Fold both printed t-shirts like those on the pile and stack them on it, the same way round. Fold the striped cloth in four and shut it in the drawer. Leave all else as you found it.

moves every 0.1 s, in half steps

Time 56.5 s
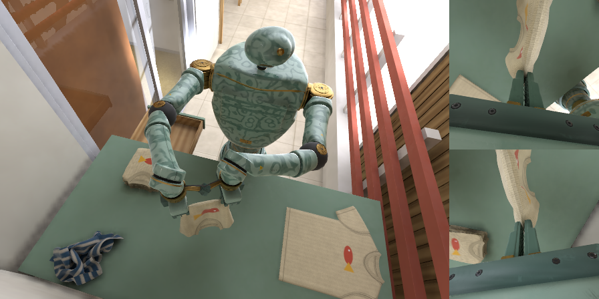C555 R481689321510599502526500403004e460651388 L512689329490599497474500597004e583657354

hold
hold
hold
hold
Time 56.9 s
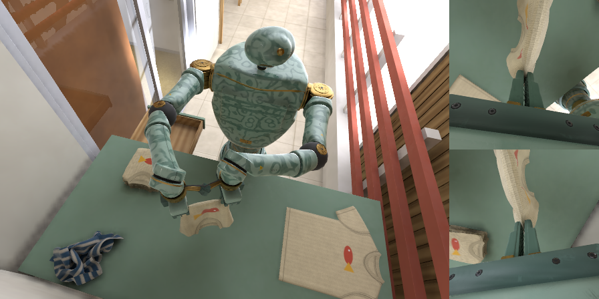C555 R481689321510599502526500403004e460651388 L512689329490599497474500597004e583657354

hold
hold
hold
hold
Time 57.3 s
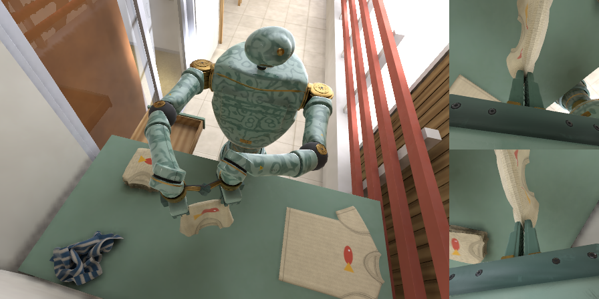C555 R481689321510599502526500403004e460651388 L512689329490599497474500597004e583657354

hold
hold
hold
hold
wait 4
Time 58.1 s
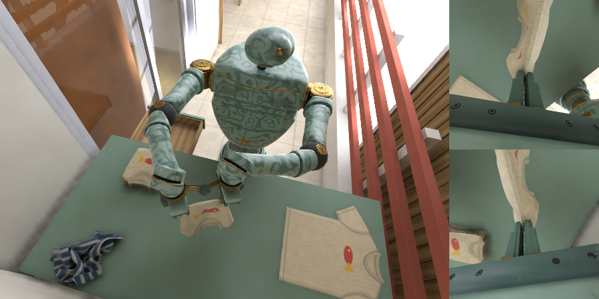C555 R481689321510599502526500403004e460651388 L512689329490599497474500597004e583657354

B501499495
B502496483
B502491468
B503487454
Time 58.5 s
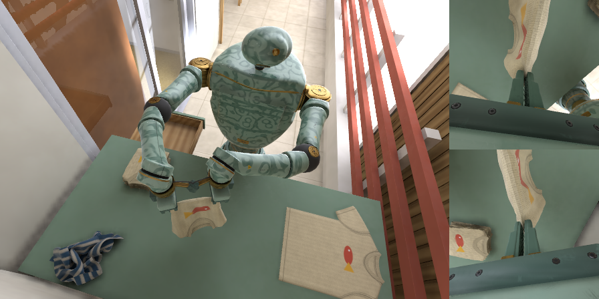C555 R469689325510599502519500402004e455651393 L501689332490599498481500598004e575657353

B504485442
B505483434
B505482430
B505481429
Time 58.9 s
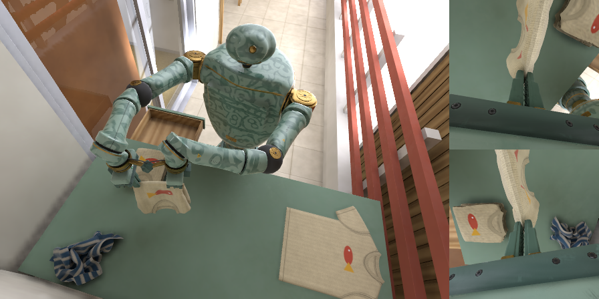C555 R440689342510599500502500400004e435651413 L472689343490599500498500600004e546657351

B504482431
B504483436
B503486446
B503489459
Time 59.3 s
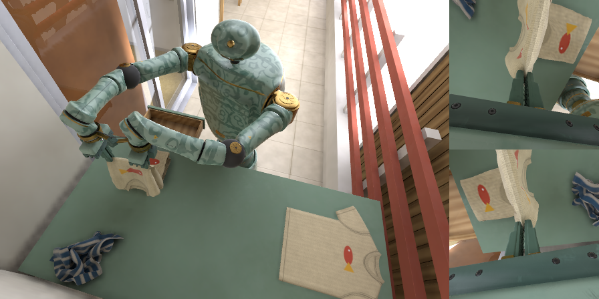C555 R411689367511599498483500401004e420651437 L443689361490600501517500599004e518657355

B502493473
B501497488
hold
hold
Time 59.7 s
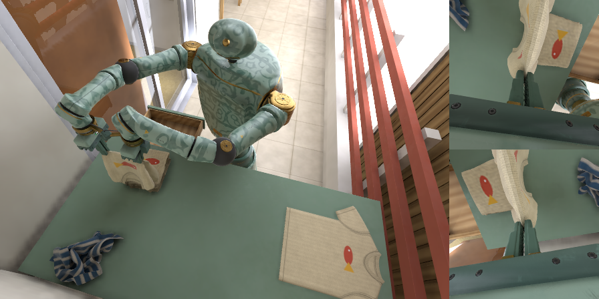C555 R404689374510599497478500402004e417651443 L436689367490600502522500598004e510657356

B500500500
hold
hold
hold
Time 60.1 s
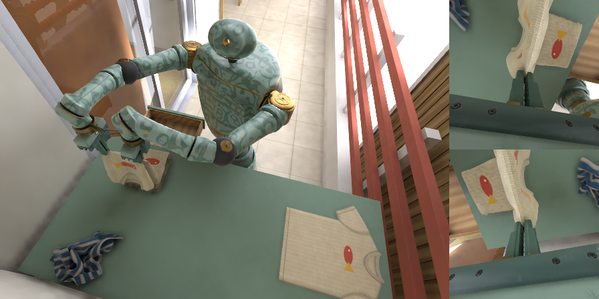C555 R404689374510599497478500402004e417651443 L436689367490599502522500598004e510657356

hold
hold
hold
hold
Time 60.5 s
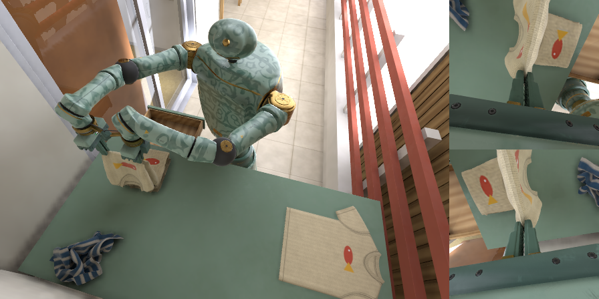C555 R404689374510599497478500402004e417651443 L436689367490599502522500598004e510657356

hold
hold
hold
hold
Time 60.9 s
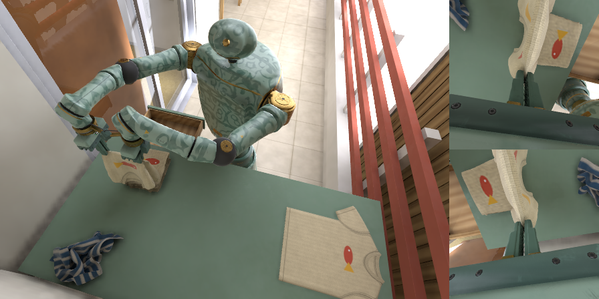C555 R404689374510599497478500402004e417651443 L436689367490599502522500598004e510657356

hold
hold
hold
hold
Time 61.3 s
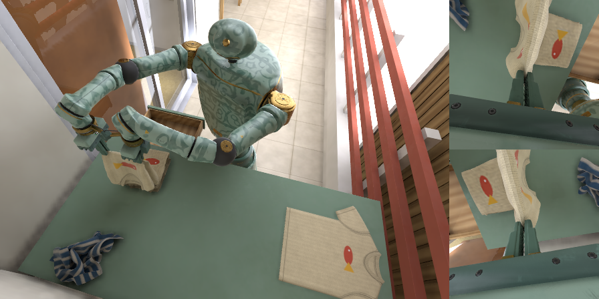C555 R404689374510599497478500402004e417651443 L436689367490599502522500598004e510657356

hold
hold
hold
hold
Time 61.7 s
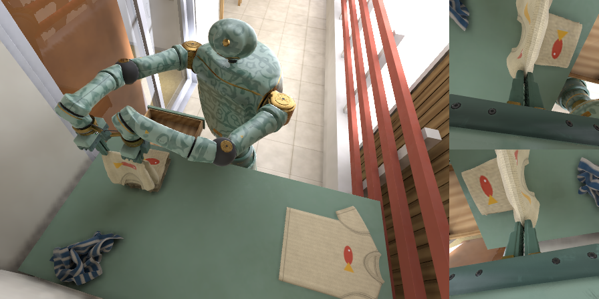C555 R404689374510599497478500402004e417651443 L436689367490599502522500598004e510657356

hold
hold
hold
hold
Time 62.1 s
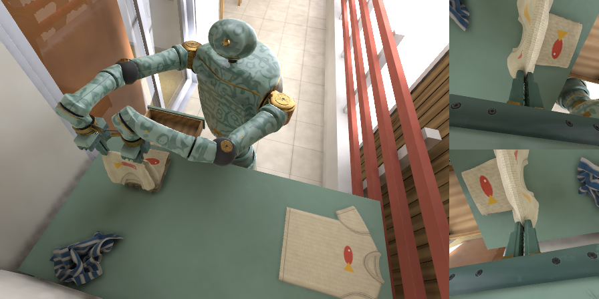C555 R404689374510599497478500402004e417651443 L436689367490599502522500598004e510657356

hold
hold
hold
hold
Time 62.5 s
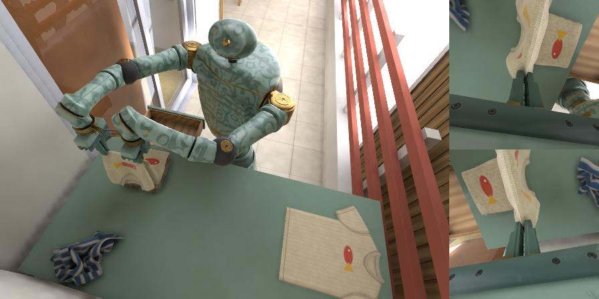C555 R404689374510599497478500402004e417651443 L436689367490599502522500598004e510657356

hold
hold
hold
hold
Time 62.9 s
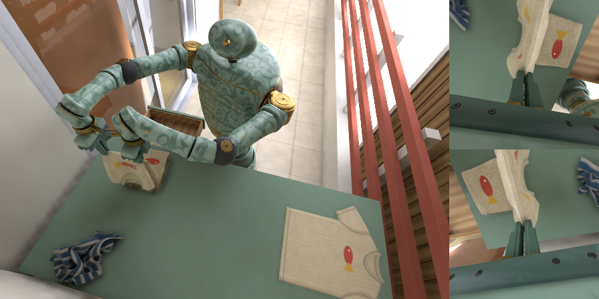C555 R404689374510599497478500402004e417651443 L436689367490599502522500598004e510657356

hold
hold
hold
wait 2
R504506492497500499500 L504506492497500499500
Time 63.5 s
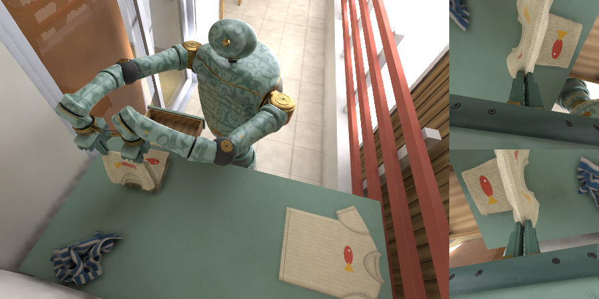C555 R404689374510599497478500402004e417651443 L436689367490599502522500598004e510657356

R508516483494498502500 L509516484494498502500
R512526478492498503500 L513526480491498504500
R513532480489498502500 L515532483491498504500
R511534498488498503500 L514534500489498502500
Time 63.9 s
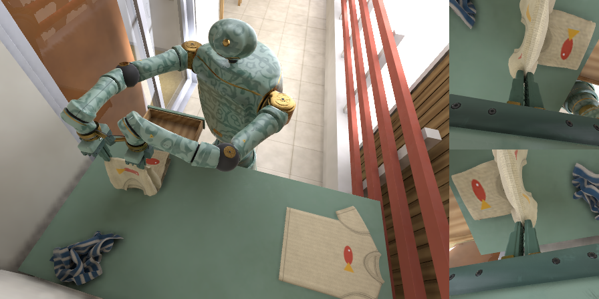C555 R407694369509599492480494402004e417655443 L439695363488599496520506598004e514661353

R508534519488498503500 L510532519489500502500
R507530532488500501500 L508530531489500502500
R509528535490500499500 L509528535491500501500
R510526537493500500500 L508528538493500500500
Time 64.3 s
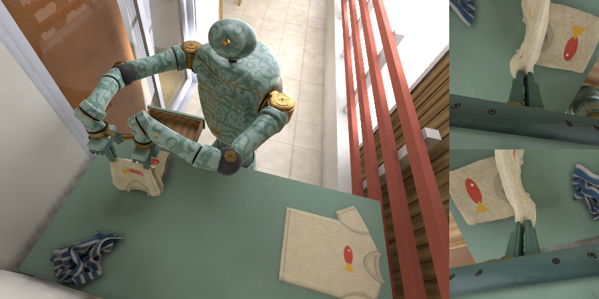C555 R408702375507598484481485403004e408662454 L441702368487598488520514597004e515664352

R508526538494500502500 L508526538494500502500
R508526538494500502500 L508526538492500503500
R508526538493500500500 L508524538492500503500
R507524536493500500500 L507524536493500500500
